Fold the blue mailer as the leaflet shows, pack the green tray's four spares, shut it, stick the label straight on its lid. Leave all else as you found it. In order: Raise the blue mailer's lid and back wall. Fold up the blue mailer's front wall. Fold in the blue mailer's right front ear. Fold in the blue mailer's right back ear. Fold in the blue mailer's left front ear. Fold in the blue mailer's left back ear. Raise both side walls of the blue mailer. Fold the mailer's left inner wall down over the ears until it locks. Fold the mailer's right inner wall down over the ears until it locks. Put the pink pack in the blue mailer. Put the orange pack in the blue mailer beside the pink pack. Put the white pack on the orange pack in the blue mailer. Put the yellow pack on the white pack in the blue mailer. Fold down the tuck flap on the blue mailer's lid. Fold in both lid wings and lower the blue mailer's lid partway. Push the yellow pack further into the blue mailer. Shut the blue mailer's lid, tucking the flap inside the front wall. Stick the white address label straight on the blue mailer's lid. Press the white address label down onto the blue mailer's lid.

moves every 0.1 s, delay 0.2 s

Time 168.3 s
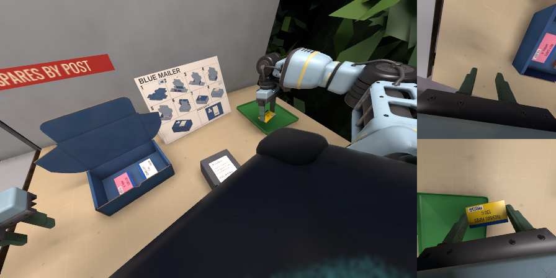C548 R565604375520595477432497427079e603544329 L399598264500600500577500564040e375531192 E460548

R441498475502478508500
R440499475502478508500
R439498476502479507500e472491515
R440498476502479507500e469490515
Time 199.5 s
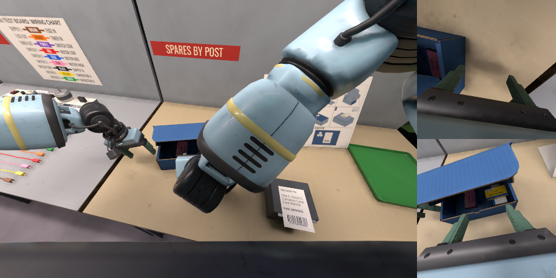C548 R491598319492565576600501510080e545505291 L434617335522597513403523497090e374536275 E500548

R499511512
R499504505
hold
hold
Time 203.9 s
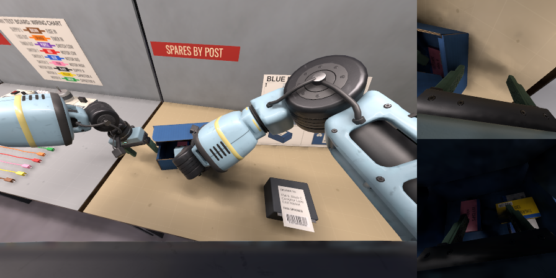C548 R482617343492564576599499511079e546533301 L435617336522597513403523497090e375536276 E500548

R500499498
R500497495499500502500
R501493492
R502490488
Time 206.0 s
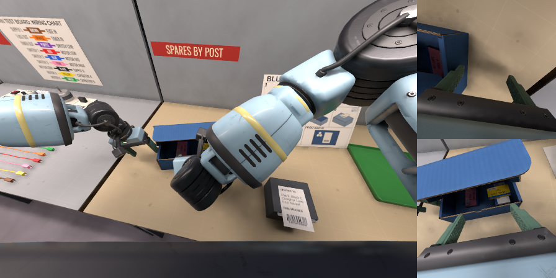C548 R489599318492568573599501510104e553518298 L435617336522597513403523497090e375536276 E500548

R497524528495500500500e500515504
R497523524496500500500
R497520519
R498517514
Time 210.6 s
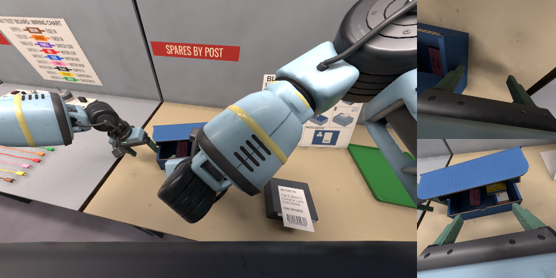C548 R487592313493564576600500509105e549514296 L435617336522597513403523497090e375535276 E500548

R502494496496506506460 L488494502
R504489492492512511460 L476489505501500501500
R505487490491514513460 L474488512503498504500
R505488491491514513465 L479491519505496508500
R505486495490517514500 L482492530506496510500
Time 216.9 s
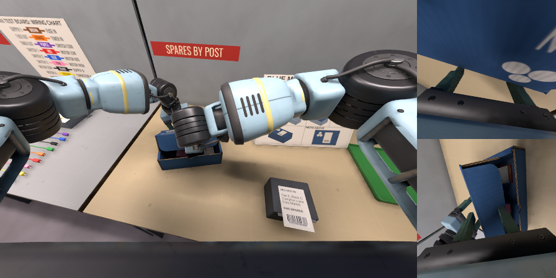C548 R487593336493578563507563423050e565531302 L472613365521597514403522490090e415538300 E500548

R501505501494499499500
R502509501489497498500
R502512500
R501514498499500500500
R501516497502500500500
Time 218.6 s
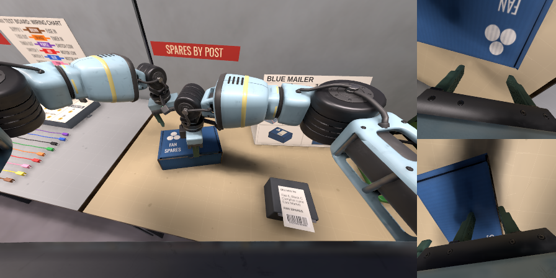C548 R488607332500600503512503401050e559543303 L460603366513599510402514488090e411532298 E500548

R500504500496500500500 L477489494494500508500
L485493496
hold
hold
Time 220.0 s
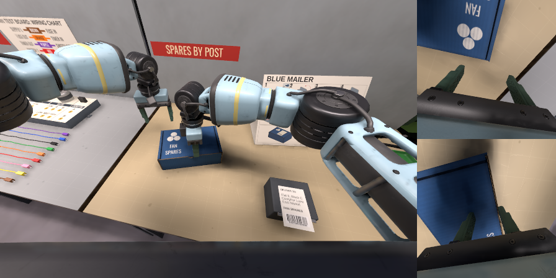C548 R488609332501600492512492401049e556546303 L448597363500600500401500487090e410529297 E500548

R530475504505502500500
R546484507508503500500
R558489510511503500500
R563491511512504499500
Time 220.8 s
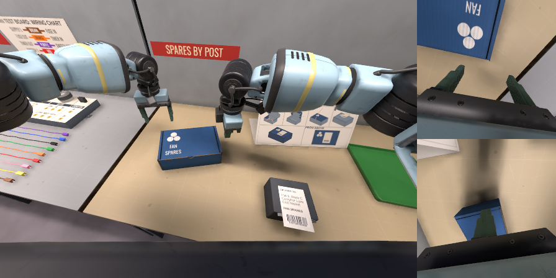C548 R524592337502599514504514401000e595534295 L448597363500600500401500487090e410529297 E500548

R562491510512504499500
R563491510512504499500
R563490511512505499500
R563490511512505500500
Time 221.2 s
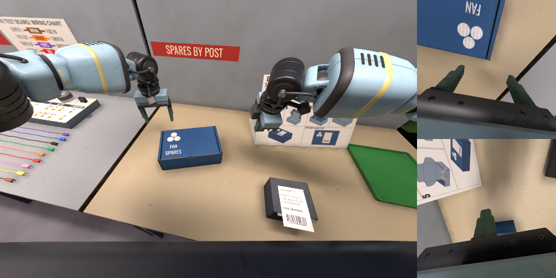C548 R548589341504595530499530405000e611532286 L448598363500600500401500487090e410529297 E500548

R562491510512504500500e535507460
R563491510512504499500e531506459
R563490510512504499500e526507460
R563489511512504500500
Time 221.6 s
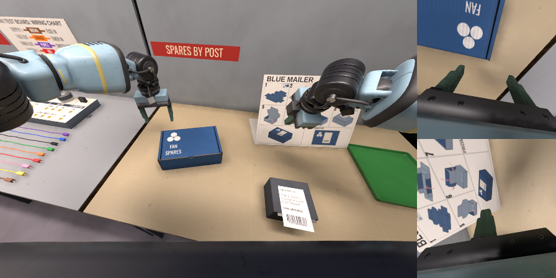C548 R575585345507588547493547412000e628535269 L448597363500600500401500487090e410529297 E500548

R564491510512504500500
R564492510512504499500
R564494511512505499500
R562500512509503500500
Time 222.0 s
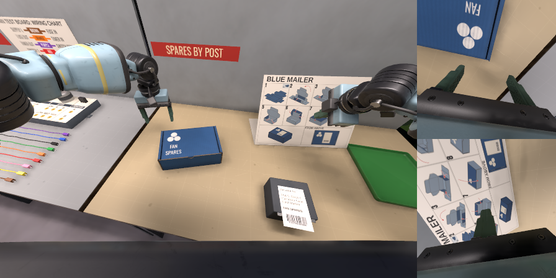C548 R606580350511577563488563424000e640540248 L448598363500600500401500487090e410529297 E500548

R561505512504501500500
R561510512
R560513512501501500500
R556514511e499499506
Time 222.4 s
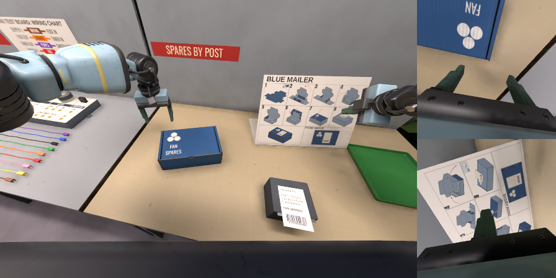C548 R630581354513571569486571431000e642543242 L448598363500600500401500487090e410529297 E500548

R551513511
R546510510501500499500
R539510508
R523506505
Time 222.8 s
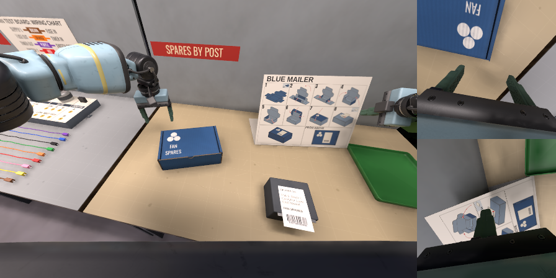C548 R654586359513571570485571431000e641543244 L448597363500600500401500487090e410529297 E500548

R507502502
hold
hold
hold
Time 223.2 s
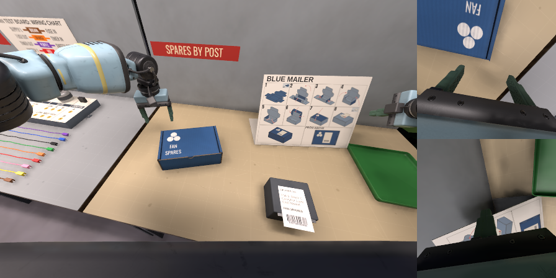C548 R665589361514570570486571431000e640544248 L448597363500600500401500487090e410529297 E500548

hold
R500501500
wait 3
R501509509
R502517517
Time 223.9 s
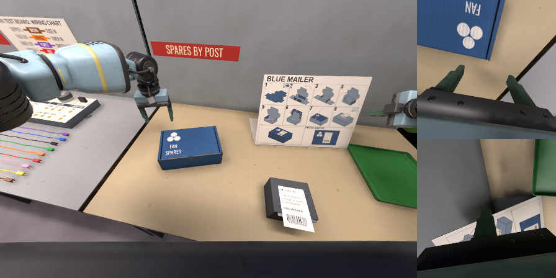C548 R665589361514570570486571431000e640544248 L448597363500600500401500487090e410529297 E500548

R502521520
R502519519
R497513513
R493507507
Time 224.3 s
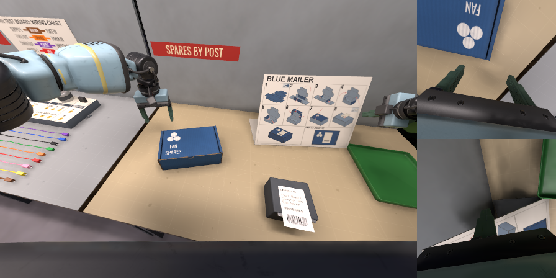C548 R666595367513570570486571431000e637546255 L448597363500600500401500487090e410529297 E500548

R490503503
R488501502
R486500501
R483500501
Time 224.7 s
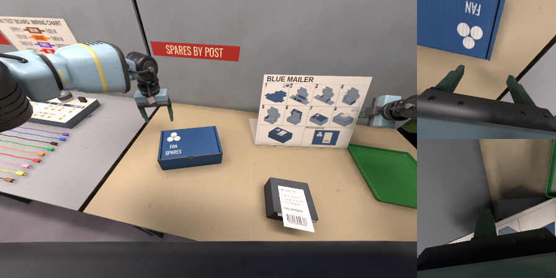C548 R663599371514570570486571431000e635547260 L448597363500600500401500487090e410529297 E500548

R482500501
R481500501
R483500501
R484500501
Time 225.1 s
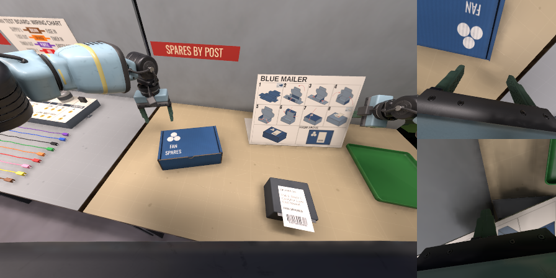C548 R656599371514570570486571431000e635546259 L448597363500600500401500487090e410529297 E500548

R488500500
R493500499
R500498497e501495498
R505494493
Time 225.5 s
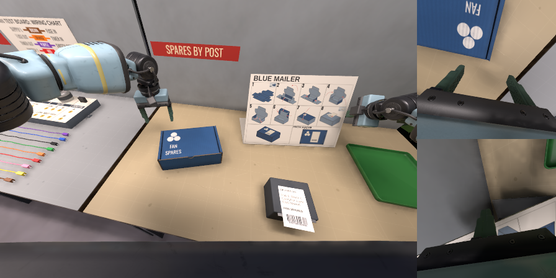C548 R650599371514570570486571431000e636546258 L448597363500600500401500487090e410529297 E500548

R505484485
R501478477
R496471473
R492471472
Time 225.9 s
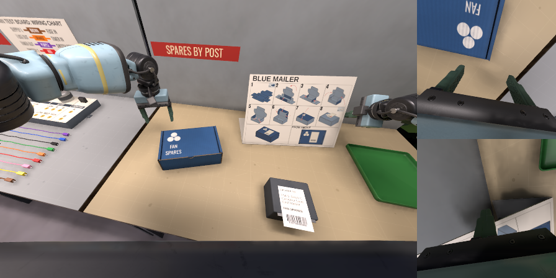C548 R651596368514570570486571431000e637544254 L448598363500600500401500487090e410529297 E500548

R493481482
R497494494
hold
hold
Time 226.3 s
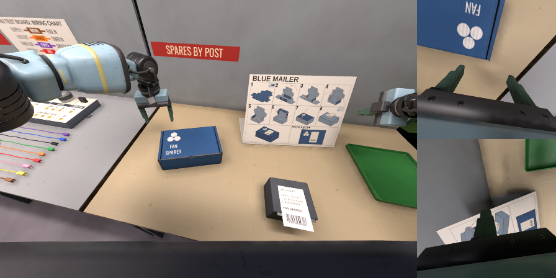C548 R648585358514570570486572432000e642543243 L448598363500600500401500487090e410529298 E500548

R484501495500494503540
R467501489500488505540
R458502486501485506540
R456502486501485506540
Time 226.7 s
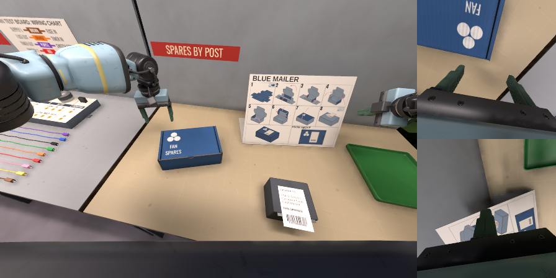C548 R646585357511570570487571431006e642543242 L448598363500600500401500487090e410529297 E500548

R450503484501482507535
R444502482501480508500
R441502480501479509500
R440502479501479509500
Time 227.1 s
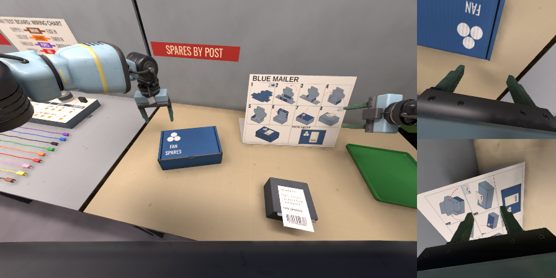C548 R623586350484569571499571430070e644545235 L448598363500600500401500487090e410529297 E500548

R442503479502479509500
R443503480502479509500
R447502481501481508500
R452501483501483507500
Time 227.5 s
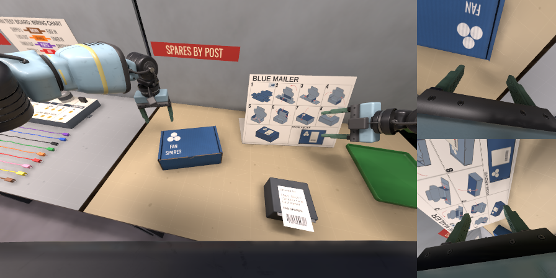C548 R598587341455563563511574433070e644546234 L448598363500600500401500487090e410529297 E500548

R458501484501484507500e499498510
R463501485500486506500
R478499492500492503500
R492501496500497501500
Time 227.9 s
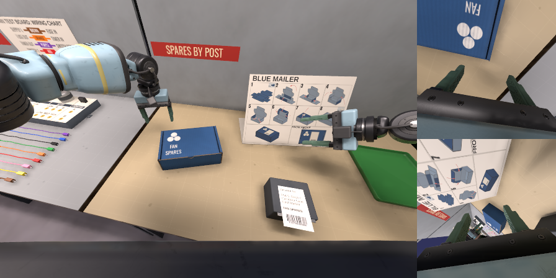C548 R580588335436557551518576438070e643546236 L448598363500600500401500487090e410529297 E500548

hold
hold
hold
hold
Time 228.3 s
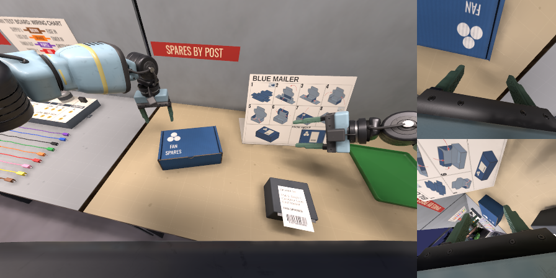C548 R574588332431555547521577439070e643546238 L448598363500600500401500487090e410529297 E500548

B499501498
B497505493
B494510486
B491516478
B487521471
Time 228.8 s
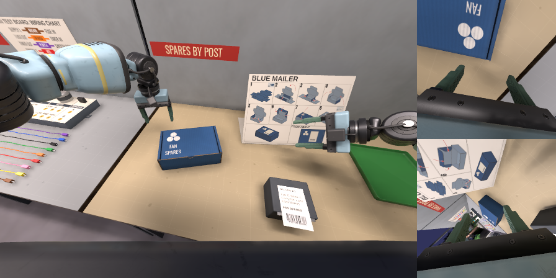C548 R574588332431555546521577439070e643546237 L448598363500600500401500487090e409529297 E500548

B485525465
B483529460
R499500500 B481532455
B479535451
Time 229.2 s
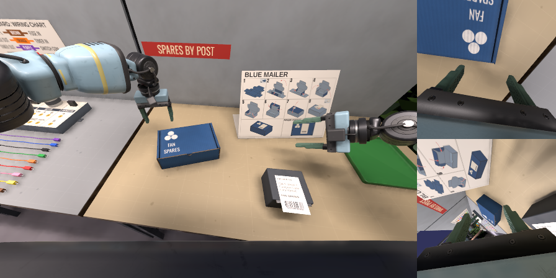C548 R574588332431555547521577439070e643546238 L448598363500600500401500487090e410529297 E500548

B479537449
B478538448
B478537448
B479537448
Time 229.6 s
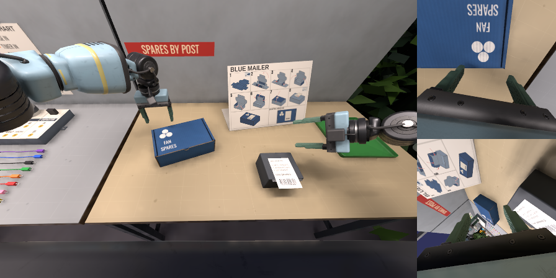C548 R574588332431555547521577439070e643546238 L448598363500600500401500487090e410529297 E500548

B480536450
B481533454
B482530458
B484527463
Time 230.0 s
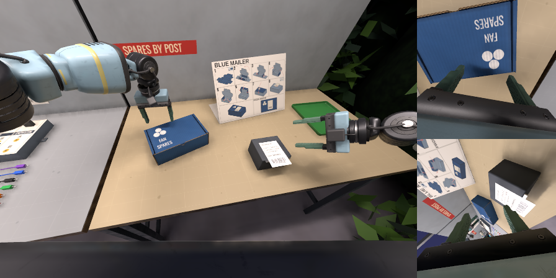C548 R574588332431555547521577439070e642546235 L448598363500600500401500487090e410529298 E500548

B487522469
B489517475
B492512482
B496507490
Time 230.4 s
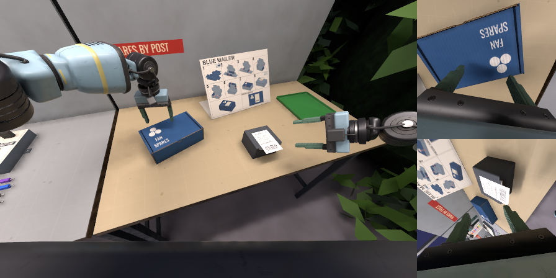C548 R574588332431555547521577440070e643546238 L448598363500600500401500487090e410529298 E500548

hold
hold
hold
hold
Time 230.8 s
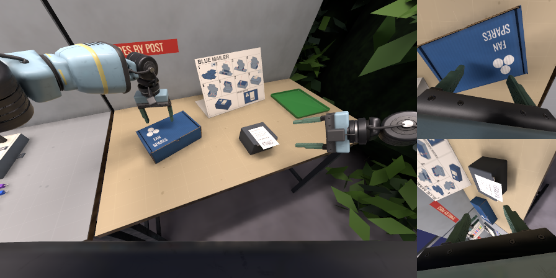C548 R574588332431555547521577439070e643546238 L448598363500600500401500487090e410529297 E500548

hold
hold
hold
R487522507500499500500
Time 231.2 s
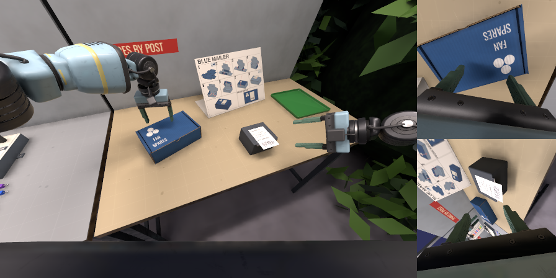C548 R574588332431555547521577439070e643546238 L448598363500600500401500487090e410529297 E500548

R476541513500498500500
R481532510
R493512504
hold
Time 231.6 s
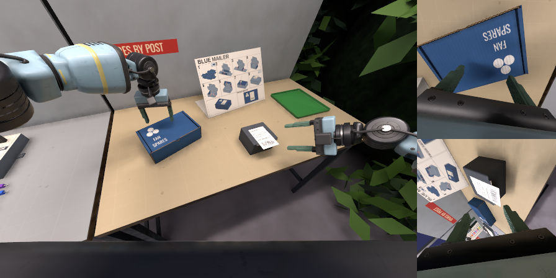C548 R569596335430555545522577440070e641547245 L448598363500600500401500487090e410529298 E500548

R501500498
hold
hold
R498507501504499501500
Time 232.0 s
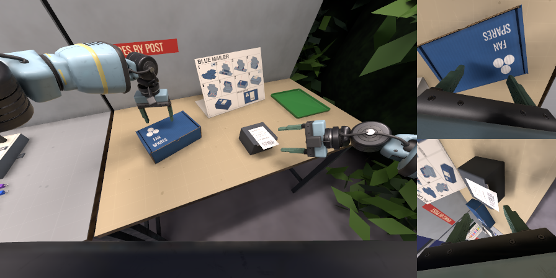C548 R567599336430555545522577440070e641548247 L448598363500600500401500487090e410529298 E500548

R496514502508499503500
R492516504510500504500
R489514507510500503500
R488511508508500503500
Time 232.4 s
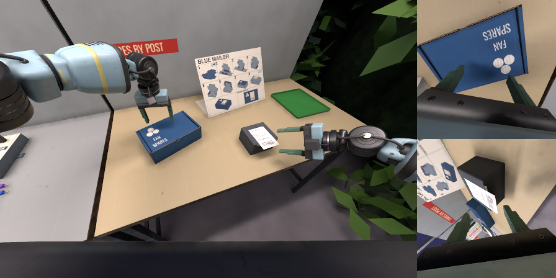C548 R566602336428551548521581444070e641550247 L448598363500600500401500487090e410529297 E500548

R490508507506500503500
R494504504504500501500
hold
hold
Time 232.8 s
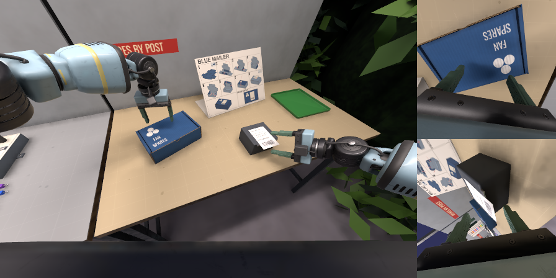C548 R562607339426542553517588455070e639557249 L448598363500600500401500487090e410529297 E500548

hold
R500500500500500500460
R500500500500500500460
R500500499500500500460
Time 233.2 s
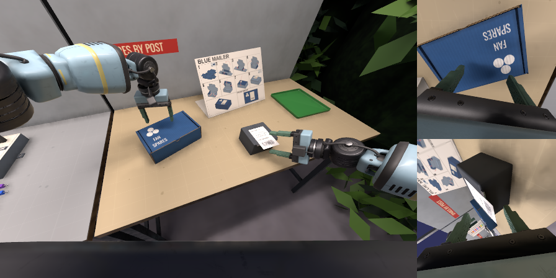C548 R561607340426541554517588456062e639558249 L448598363500600500401500487090e410529297 E500548

R500500499500500500460
R500501500500500500467
hold
hold
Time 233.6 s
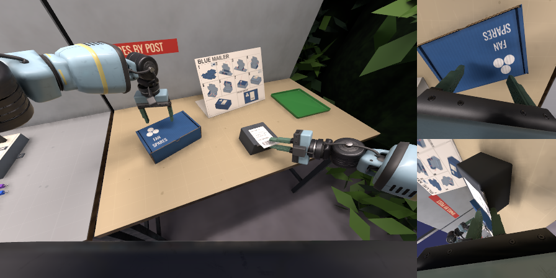C548 R561607340426541554517588456011e639558249 L448598363500600500401500487090e410529297 E500548

hold
R500502499499500500500
R500500500
R500497500498500500500
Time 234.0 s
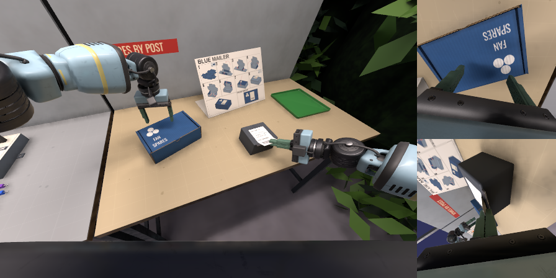C548 R561607340426540554517589457000e639558249 L448598363500600500401500487090e410529297 E500548

R500490501497500499500
R499483502496500498500
R499476504495500498500e500476506
R499470504493500498500
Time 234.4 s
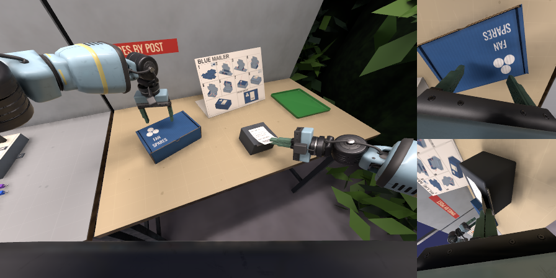C548 R561604340427543553518587454000e639556249 L448598363500600500401500487090e410529297 E500548

R499465502492500497500
R498463499492500497500
R489466499493499497500
R476473502494497498500
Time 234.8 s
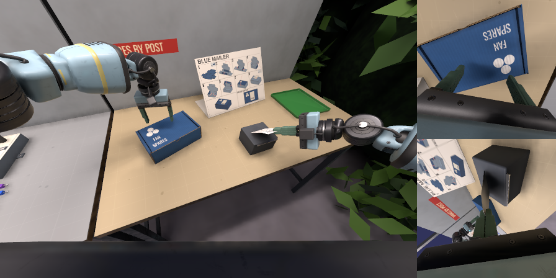C548 R561591341429550548521581446000e639545252 L448598363500600500401500487090e410529297 E500548

R458485507496496499500
R444494511499495500500
R438499512500494500500e469486545
R438499512500494500500e463484545
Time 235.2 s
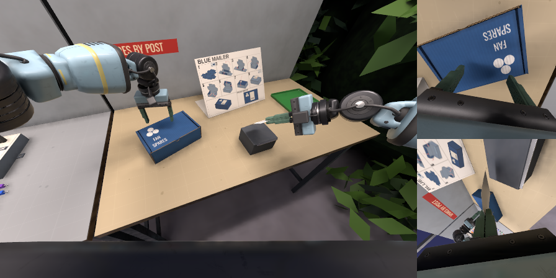C548 R544581344428556541526577441000e632537264 L448598363500600500401500487090e410529297 E500548

R437499512500495500500
R437500512500495500500
R438500512500495500500
R438499512501495500500 L498500500500499500500
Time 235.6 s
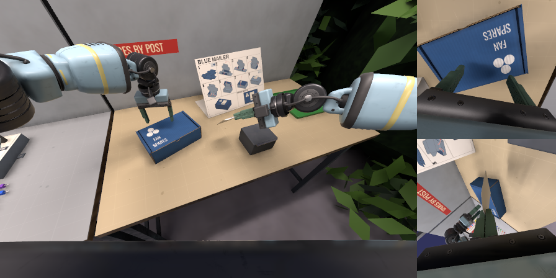C548 R520581349425556535530576443000e620532278 L448598363500600500401500487090e410529298 E500548

R437499512501494500500 L486499499500493500500
R437499513500494501500e448507527 L472500498500486500500
R437499512500495501500e446508523 L465500498500482500500
R438499512501495500500e445513519 L463500497500481500500
